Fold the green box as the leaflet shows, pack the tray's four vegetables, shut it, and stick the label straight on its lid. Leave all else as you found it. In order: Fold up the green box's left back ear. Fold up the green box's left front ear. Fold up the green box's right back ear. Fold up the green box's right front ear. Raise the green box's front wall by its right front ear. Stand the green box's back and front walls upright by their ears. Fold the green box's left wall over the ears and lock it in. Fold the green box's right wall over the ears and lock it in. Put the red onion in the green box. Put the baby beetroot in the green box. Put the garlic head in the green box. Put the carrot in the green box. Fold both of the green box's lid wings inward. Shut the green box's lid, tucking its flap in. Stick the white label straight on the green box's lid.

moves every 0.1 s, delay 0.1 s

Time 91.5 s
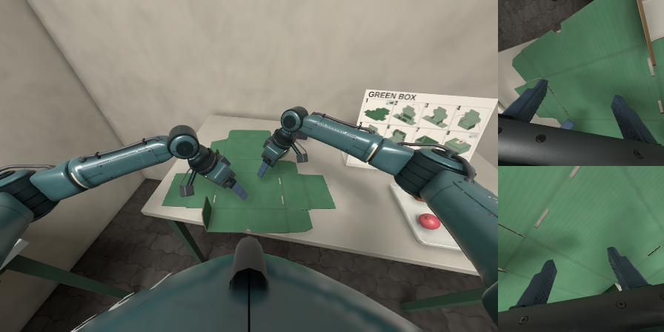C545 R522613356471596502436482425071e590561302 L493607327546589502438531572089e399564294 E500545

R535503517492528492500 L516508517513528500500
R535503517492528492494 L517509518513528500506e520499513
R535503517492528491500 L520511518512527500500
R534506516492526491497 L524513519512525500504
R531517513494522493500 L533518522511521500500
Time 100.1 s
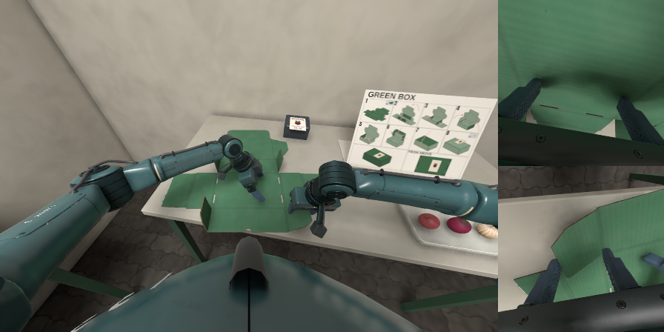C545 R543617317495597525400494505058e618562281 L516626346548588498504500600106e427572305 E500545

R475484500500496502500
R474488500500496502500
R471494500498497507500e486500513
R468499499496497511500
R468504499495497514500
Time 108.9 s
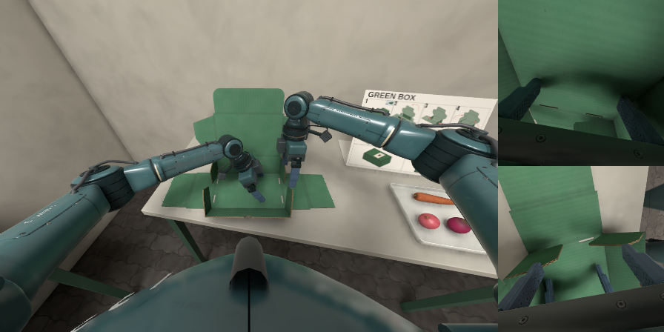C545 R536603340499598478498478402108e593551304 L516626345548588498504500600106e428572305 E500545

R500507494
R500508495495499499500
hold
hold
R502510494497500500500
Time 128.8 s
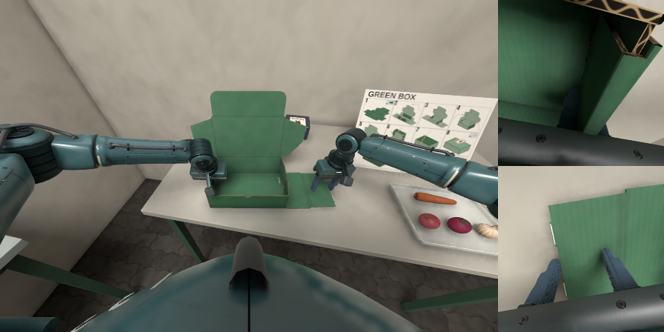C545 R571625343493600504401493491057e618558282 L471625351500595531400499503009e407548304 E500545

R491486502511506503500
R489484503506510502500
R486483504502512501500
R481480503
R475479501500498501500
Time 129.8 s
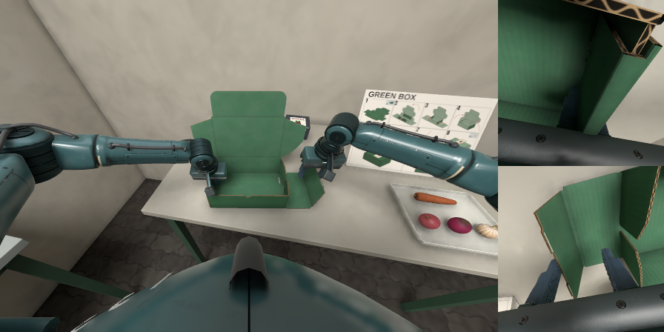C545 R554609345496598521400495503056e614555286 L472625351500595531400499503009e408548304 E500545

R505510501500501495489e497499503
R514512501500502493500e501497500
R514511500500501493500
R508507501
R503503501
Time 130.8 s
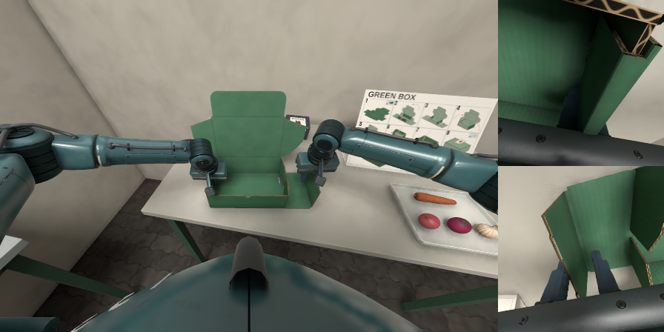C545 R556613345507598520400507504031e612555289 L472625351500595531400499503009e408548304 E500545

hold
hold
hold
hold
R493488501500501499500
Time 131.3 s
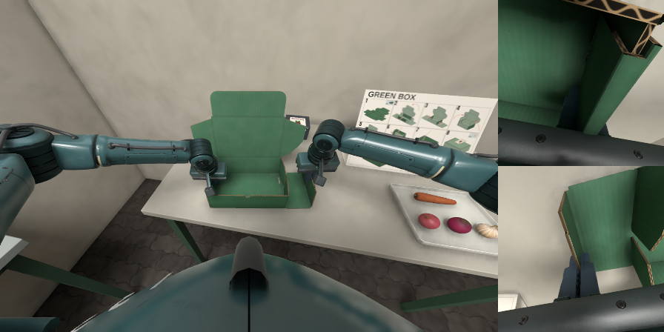C545 R557613345508598520400507504002e612555289 L471625351500595531400499503009e408548304 E500545

R488475502500501497500
R482470502500501497500
R478473502500502498500
R474478502501502495500
R470482502501503491500
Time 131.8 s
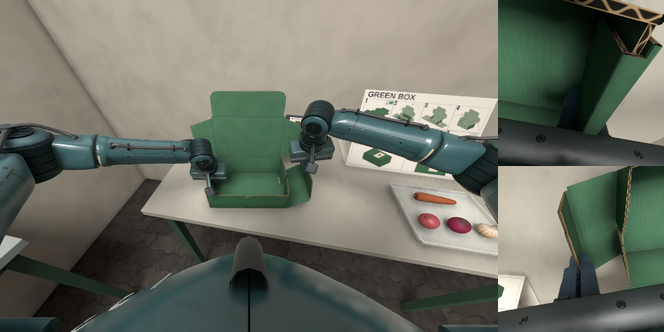C545 R550600345517597520401516505002e606551295 L471625351500595531400499503009e407548304 E500545

R467486502501504490500e460486524
R466490502501504490500e457478522
R467495502501505489500e453476520
R469498502501505489517e452478515 Le500503500
R480500502501504494500e471486507
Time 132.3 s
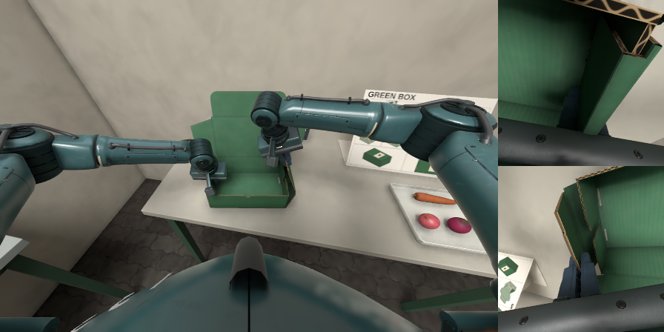C545 R535594345538591518408537508003e583541308 L471625351500595531400499503009e408548304 E500545

R493500502501502499500
hold
R503499501500500503500
R519489501500497513500e541486488
R537478501500495524496e573482473
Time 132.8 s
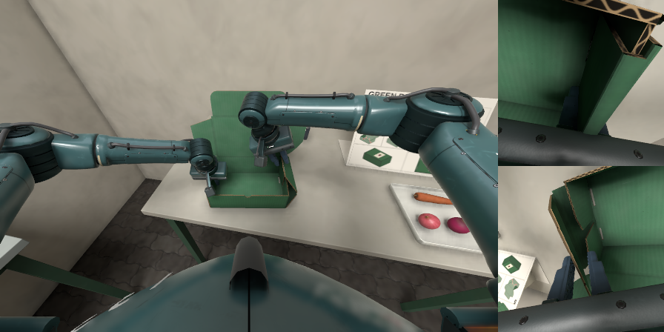C545 R531593345540590518408539511020e577537310 L472625351500595531400499503009e408547304 E500545

R548480500498495529500
R550490500496495528500
R551501501495496526500
R548511500493496525504
R539522500493496528500
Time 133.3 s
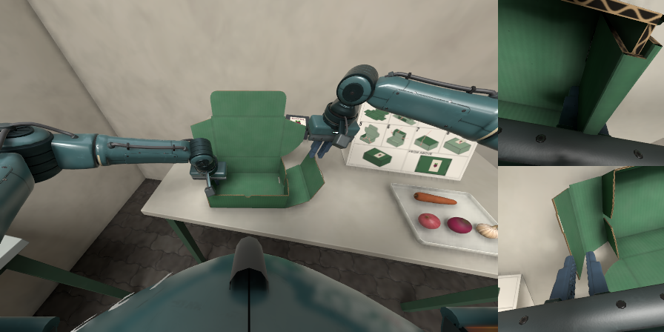C545 R555586345494598517400494502016e615537288 L471625351500595531400499503009e408547304 E500545

R528531501493497530514
R513538501492498531500e511523481
R502540501492498529500e502524492
R498526501495499517500e498517499
Re499505500
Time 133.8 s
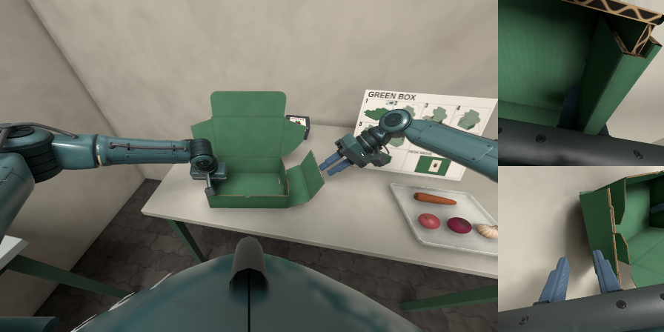C545 R568605344440580502420440502034e625551274 L471625351500595531400499503009e408547304 E500545

hold
hold
R500501500500500500500
hold
R495501501500500502517
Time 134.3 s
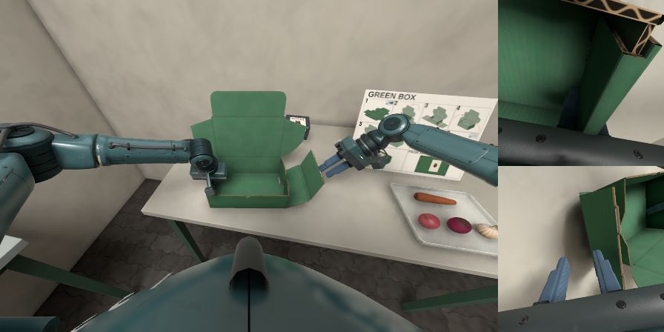C545 R567605344438579502421438502034e625552274 L472625351500595531400499503009e408547304 E500545

R485502501500500504500
R476502501500500506534
R470500501500500506500
R465500501499500504530
R459502501499500501500
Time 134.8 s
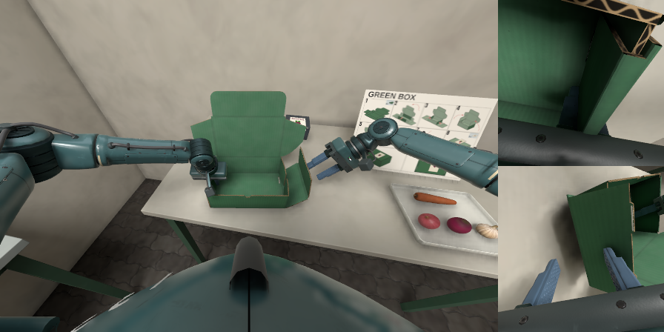C545 R558605345432574503426432502061e623554276 L471625351500595531400499503009e408547304 E500545

R458505501500500495500e486498519
R461506501500500489500
R466507502500500485494
R472510501500500483500
R480512501500500482490
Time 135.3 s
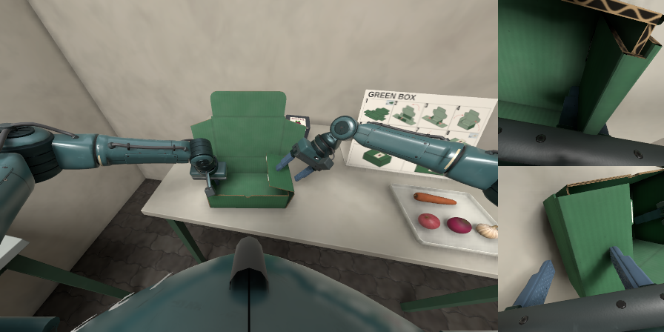C545 R535607346445583502417445503077e615553287 L472625351500595531400499503009e408547304 E500545

R485512501499500481500
R492509501499500485500
R497505501
hold
hold
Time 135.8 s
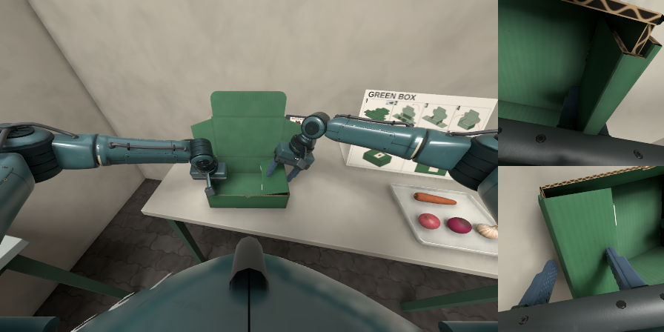C545 R529611346465594501406465503068e604549297 L472625351500595531400499503009e408547304 E500545

hold
R499505501502500492495
R499508502504500485489
R499510504507500484500e484488511
R501512505509501486492
R503514505511502487500
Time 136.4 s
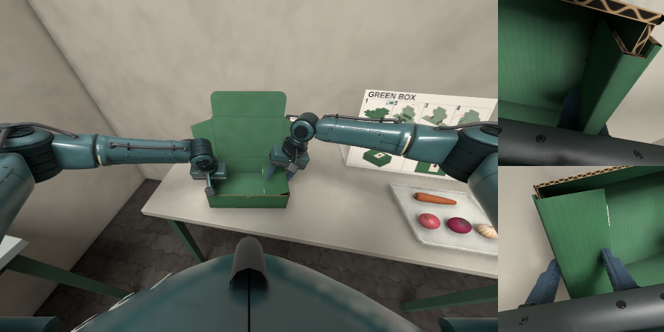C545 R529614346481598507402481502057e599546301 L472625351500595530400499503009e408547304 E500545

R503517506512502489490
R505520507513501492490
R505523506513500496479
R506516504507500502500
R505510502502499506490
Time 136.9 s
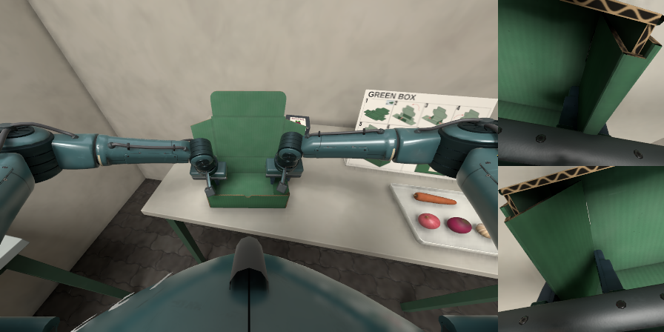C545 R532622349501596529400500503033e595546303 L472625351500595530400499503009e408547304 E500545

R503506501500499505490
R504505501499500501476
R504505501
R501504501500500500500
R501504501500500498500
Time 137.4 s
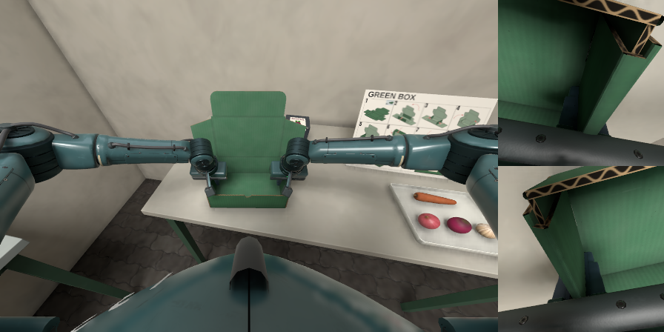C545 R534623349497595531400496503011e599548301 L471625351500595530400499503009e408547304 E500545

R500504501500500498500
R500504501500500499500
hold
hold
R500511501500500500506
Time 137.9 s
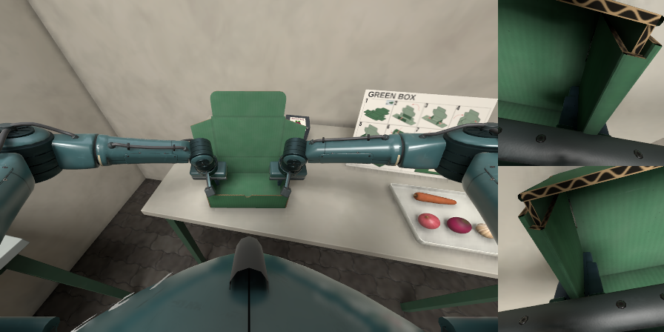C545 R535624349501595531400500503008e598547301 L471625351500595530400499503009e408547304 E500545

R499518501e495506502
R500524501
R500528500499500500506
R500528500
hold
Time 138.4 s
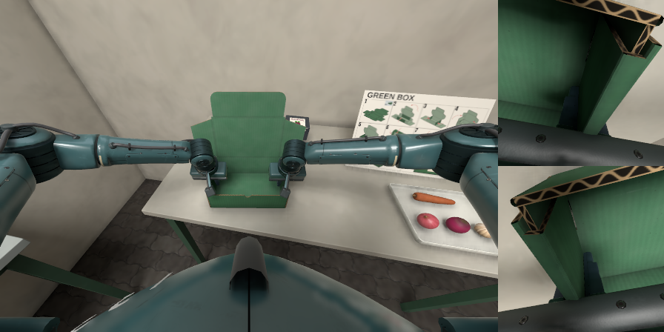C545 R535625350501595531400500503009e597548303 L471625351500595530400499503009e408548305 E500545

hold
R500525501501500500490
hold
hold
R500523501
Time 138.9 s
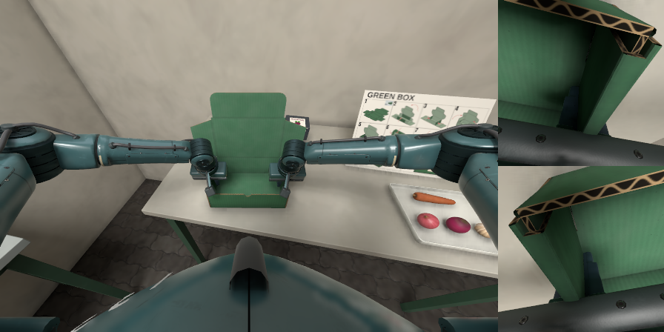C545 R535625350501595530400500503009e597548303 L471625352500595530400499503009e408548305 E500545

R500515501
R500507501
R499505501
hold
hold
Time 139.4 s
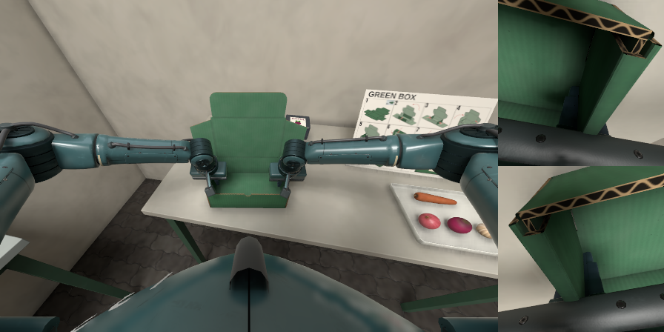C545 R535625349501595530400500503009e597548302 L472625351500595530400499503009e408547304 E500545

R499505501501500500512 L500508500501500499512
hold
hold
hold
R499504501500500500516 L500505500500500501516
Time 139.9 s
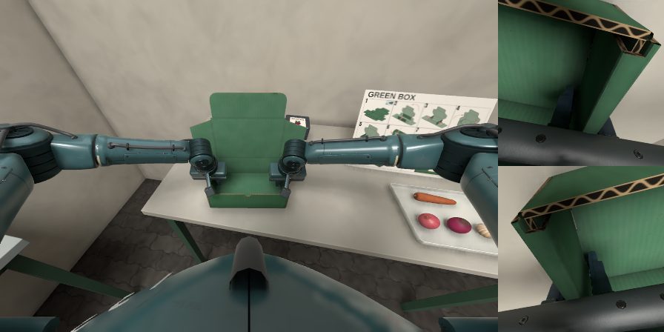C545 R535625349501595531400500503021e597548302 L472625351501595531400500503021e407547304 E500545

R498499501 L501498501
R497484499499499499516 L502483500499500500516
R497462496496499499500e501478501 L503462496497499500500
R499447493494500500500e502482500 L501447493495499500500e495472498
R501445492494500500500e505473497 L499444493494500500500e496470497
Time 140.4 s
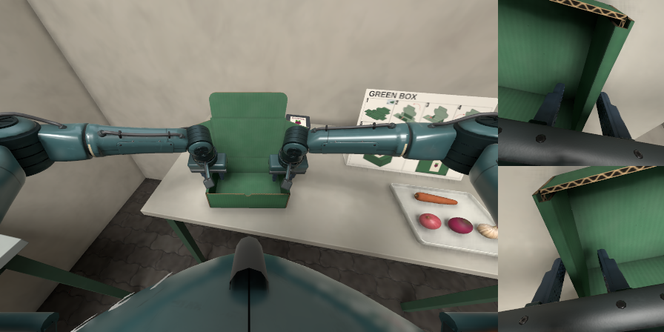C545 R534613348501596527400500502046e598543301 L473613349500596527400500503046e407543303 E500545

R502460494495500500500e502474498 L499458495494500500500
R501481498e500486499 L499482497
Re499497500
R500501500499500500500 L500501500
hold
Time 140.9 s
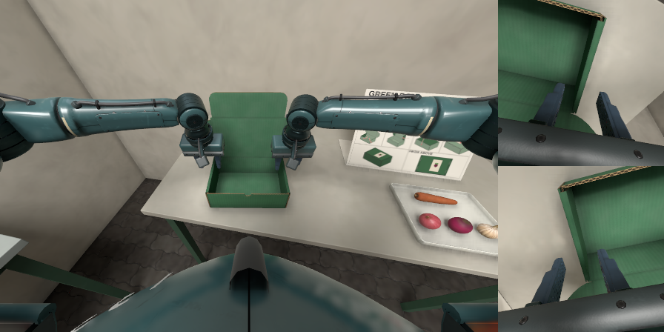C545 R534599345501598521400500502046e599534300 L472599347500598521400500502046e405534302 E500545

hold
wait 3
L500501499
hold
L500501500
hold
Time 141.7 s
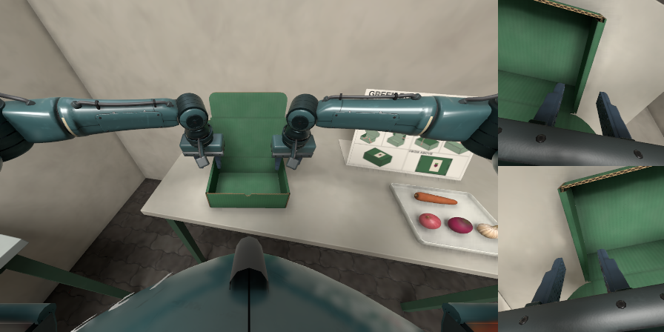C545 R534599345500598521400500502046e599534300 L472599347500598521400500503046e405534302 E500545

R504500498500501500503 L498499501500502499500
R523501492500505500500 L489492503501512496500
R544501485499508500503 L479485504501522493497
R553501481499509501500 L475481505500526492500
R555502480499510501503 L474481506500527492500
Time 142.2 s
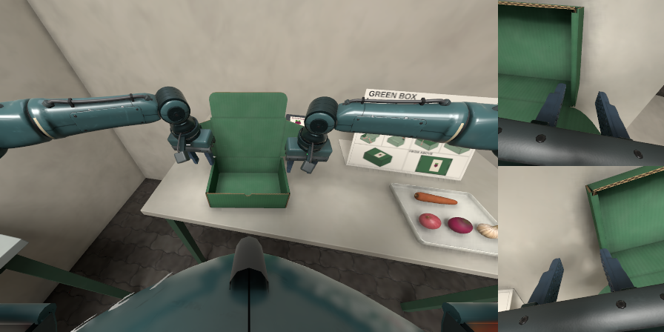C545 R547599341502598520401500510052e607534295 L466595348512597520403507525043e399535298 E500545

R554503481499511500500e537501460 L475482507501528492500e478502481
R553502481499510500503e532500460 L477483508502527492500e486502486
R553501481498510500500 L481484510504526492500e491503491
R554502481498510500503 L486487511506525491500e492506491
R555502481499510500500 L489489512510524489500e494508494
